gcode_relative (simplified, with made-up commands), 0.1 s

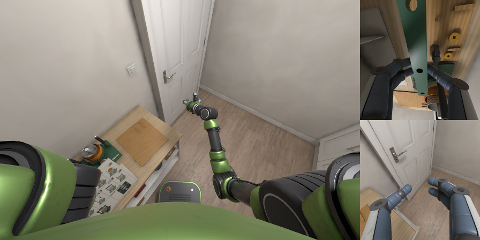R 660 -56 378, 87 3 -49, 5 -100 1, 33, tips 0 -26 145, 12 24 147, -12 25 146. L 136 762 154, 9 -21 -97, 72 69 -8, 25, tips 0 21 144, 12 -23 146, -12 -19 147. Base. Head 2 58. Camera 101 8 1009, 53 2 -85, 3 -100 0

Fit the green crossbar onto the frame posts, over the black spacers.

T1 G91 G1 X0.0 Y0.0 Z0.0 A0.0 B0.0 C0.0 S32.9
T2 G91 G1 X11.4 Y-10.4 Z14.6 A0.3 B-0.1 C0.2 S9.9
